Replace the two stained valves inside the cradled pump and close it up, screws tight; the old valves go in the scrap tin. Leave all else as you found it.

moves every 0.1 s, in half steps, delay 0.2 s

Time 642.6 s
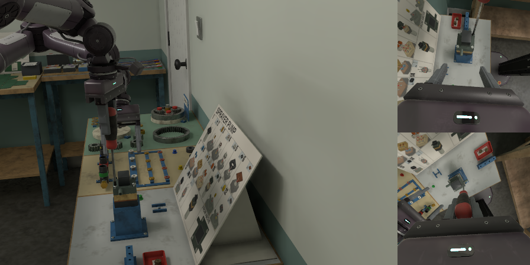C519 R445589515501600499475500403029e414506446 L445616545510582443402500482079e372544621

R499506496500618500500e505506504
R497506497500618500500e507506504
R497506497500616500500e505504504
R497506497500616500500e501502504
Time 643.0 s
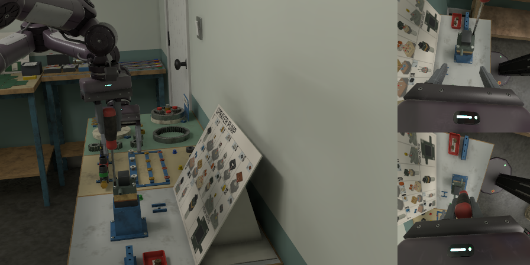C519 R445589515500600499410499457029e414506446 L445616545510582443402500482079e372544621

R497506497500610500500
R497498497500568500500
R499492497500516500500
R499490497500456500500
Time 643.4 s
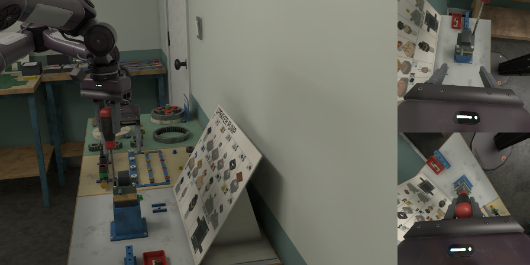C519 R445589515500600499411500545029e415507445 L445616545510582443402500482079e372544621

R497492497500410500500
R495496496500390500500e475476513
R497498497500386500500
R499498497500386500500
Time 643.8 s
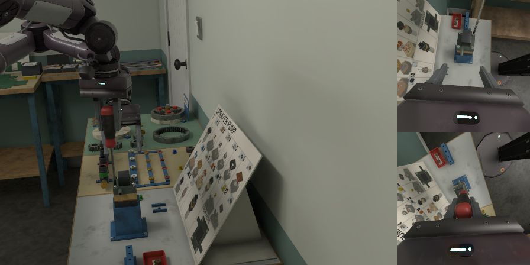C519 R445588515499600499401499516029e413506446 L446616545510582443402500482079e372544621

R499500497500386500500
R499498497501386498500e469476513
R499498497501386498500
R497498497500384500500
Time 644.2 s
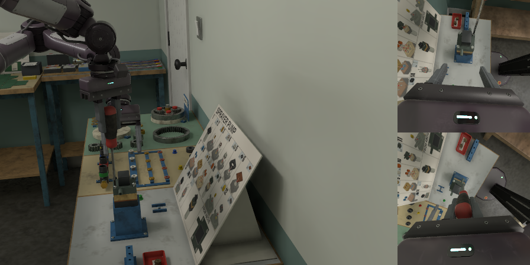C519 R445588515500600499432499427029e408501448 L446616545510582443402500482079e372544621

R497498497500384500500
R499498497500386500500
R499498497500386500500e494498506
R499498497500386500500e506504500
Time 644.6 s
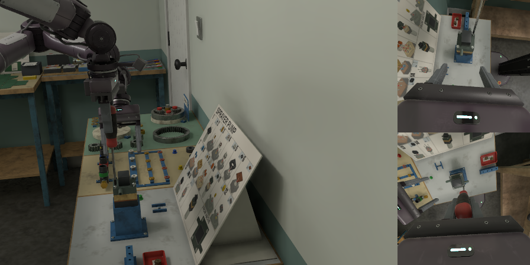C519 R445588515501600499513499401029e401496450 L445616545510582443402500482079e372544621

R499498497500386500500e507504498
R497500497500386500500e506502502
R497500497500386500500e503502503
R497498497500384500500e503502503
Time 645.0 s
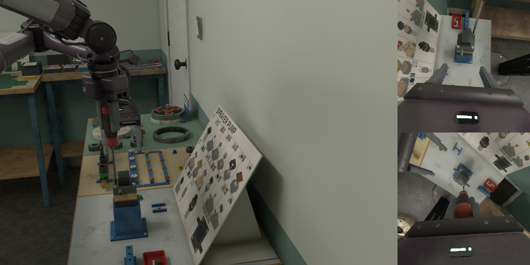C519 R445588515501600500584499446029e400495450 L446616545510582443402500482079e372544621

R497498497500384500500e503504503
R497498497500386500500e504504506
R499498497500386500500e504504506
R499498497500386500500e504504508
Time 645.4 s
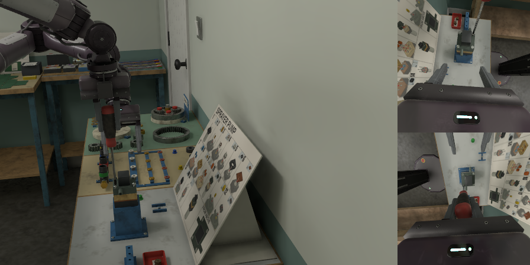C519 R445588515501600501596499529029e400495449 L445616545510582443402500482079e372544621

R497500497499394502500e504504508
R497506497500432500500
R498512499500484500500
R498510499500544500500
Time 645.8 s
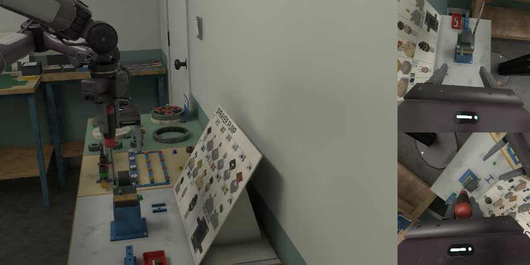C519 R445588515499600501546500589029e400495449 L446616545510582443402500482079e372544621

R497506497500592500500
R499506497502612501500
R499506497502616501500
R499506497500618500500
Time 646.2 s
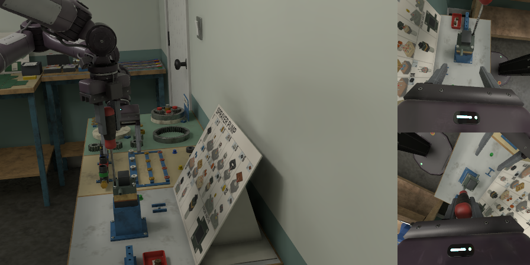C519 R445589515500600500570500571029e403497449 L445616545510582443402500482079e372544621

R499506497501618498500
R499506497501618498500
R499506497503618499500e527524494
R499506496503618499500
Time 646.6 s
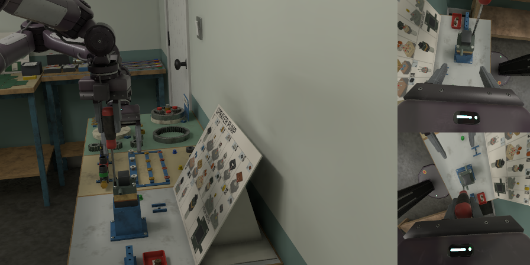C519 R445589515501600500598499481029e409502446 L445616545510582443402500482079e372544621

R499506496501618498500
R499506497500616500500e513514504
R499506497500618500500e499502508
R497506497501618498500e500502506
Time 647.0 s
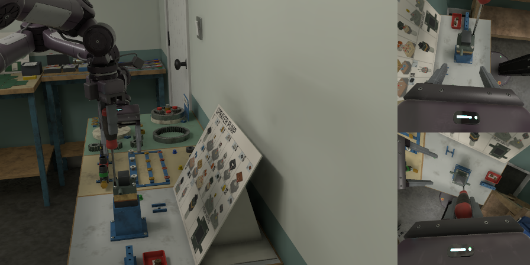C519 R445589515501600500549499413029e414506445 L445616545510582443402500482079e372544621

R497506497501616498500e504506506
R499506496500616500500e504504506
R499506496500618500500e502502507
R499506497500618500500e502502507
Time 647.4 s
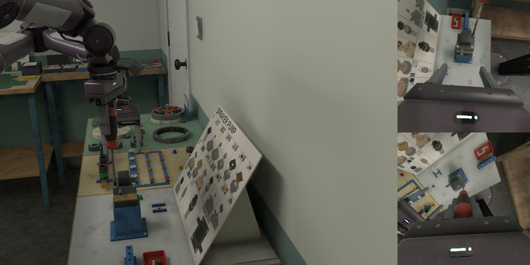C519 R445589515501600499465500406029e414506445 L445616545510582443402500482079e372544621

R497506497500618500500e504506506
R497506497500616500500e504506506
R497506497500618500500e505506504
R497506497500618500500e507506504
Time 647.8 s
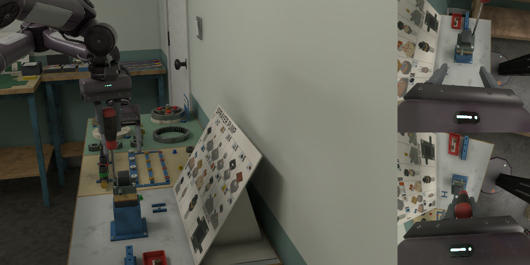C519 R445589515500600499405500467029e414506446 L445616545510582443402500482079e372544621

R497506497500610500500e503502505
R499506497500568500500
hold
R497506497500506500500
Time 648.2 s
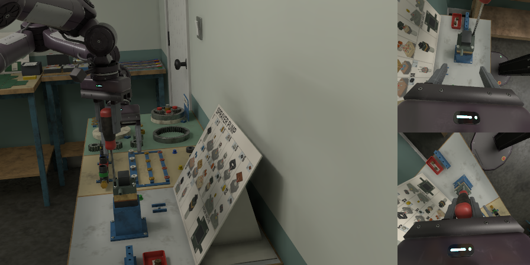C519 R445590515500600500411500545029e414506446 L445616545510582443402500482079e372544621

hold
hold
R499498496e496496505
R499492497500492500500e492492506
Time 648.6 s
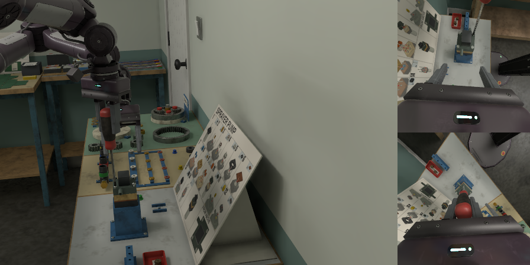C519 R445590515500600499413500549029e414506446 L445616545510582443402500482079e372544621

R497490497500452500500e484486510
R497492497500410500500e477480514
R497496497500390500500e472478514
R497498497501386498500
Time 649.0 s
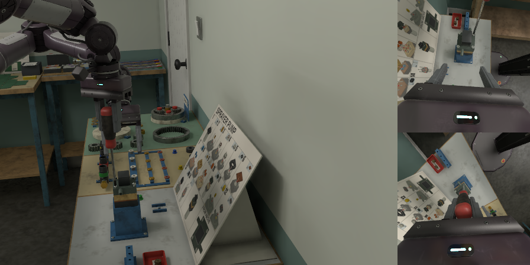C519 R445589515499600499406500535029e412504446 L446616545510582443402500482079e372544621

R499498497501386498500
R499498497500386500500
R499498497500384500500e469478517
R499498497500384500500
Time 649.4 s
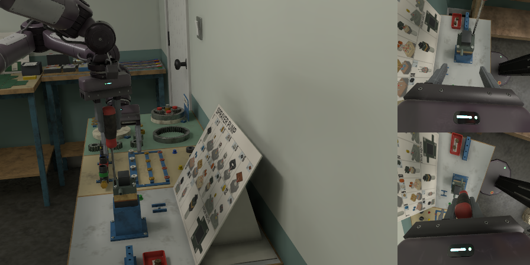C519 R445588515500600499418500443029e406500448 L445616545510582443402500482079e372544621

R497498497500386500500e479488512
R497500497500386500500e494498506
R499498497500386500500e501502503
R499498497500386500500e504502501
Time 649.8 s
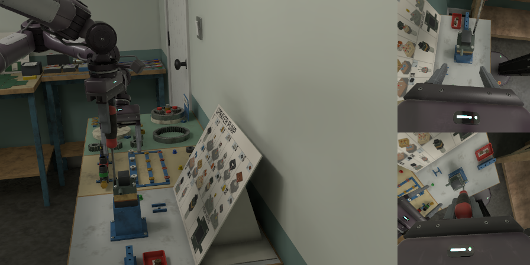C519 R445588515501600499480499402029e400495450 L445616545510582443402500482079e372544621

R499498497500386500500e502502501
R497498497500386500500e502502501
R497498497500384500500e504502501
R496498499500384500500e506502502
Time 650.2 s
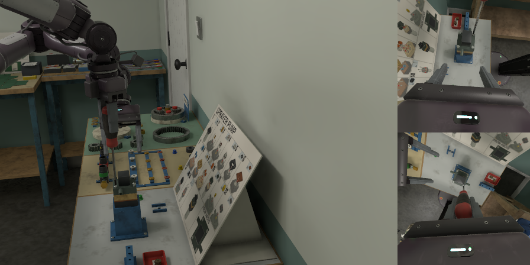C519 R445588515501600500570499428029e400495450 L446616545510582443402500482079e372544621

R497500497500386500500e506504502
R499500497500386500500e503504503
R499498497500384500500e500500506
R497498497500384500500e498500508
